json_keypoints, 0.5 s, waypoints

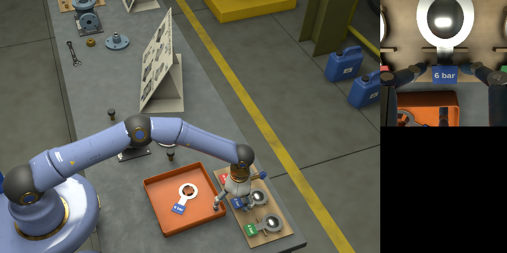R 676 -73 28, -1 0 -100, -49 -87 1, 84, tips 0 -39 147, 34 20 147, -61 36 147. Base. Camera 284 -742 1222, 22 65 -73, 95 -32 0
{"arm": {"points": [677.1, -72.8, 147.7, 701.7, -27.9, 27.3, 650.8, -118.6, 28.0], "thumb": [0.0, -39.5, 146.6], "index": [34.2, 20.0, 146.8], "middle": [-61.5, 35.6, 146.6]}, "base": [0.0, 0.0, 0.000]}

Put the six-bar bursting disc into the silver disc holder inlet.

{"arm": {"points": [675.3, -75.0, 144.9, 700.2, -30.0, 24.5, 649.1, -121.0, 25.2], "thumb": [0.0, -39.7, 146.3], "index": [34.0, 19.7, 146.8], "middle": [-61.1, 35.1, 146.3]}, "base": [-0.1, 0.0, 0.000]}
